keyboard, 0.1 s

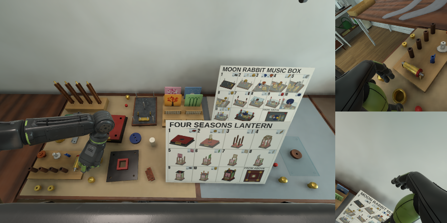R 290 111 434, 0 100 -1, 0 1 100, 96, tips 15 -12 123, 21 106 124, 4 106 125, -13 107 122, -28 104 102. L -319 625 190, -19 98 11, 42 -2 91, 56, tips 15 -11 124, 24 -82 125, 6 -82 125, -10 -40 66, -21 -39 60. Base. Head 0 55. Camera 682, 0 82 57, 100 0 0

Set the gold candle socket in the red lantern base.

L> f8 w2
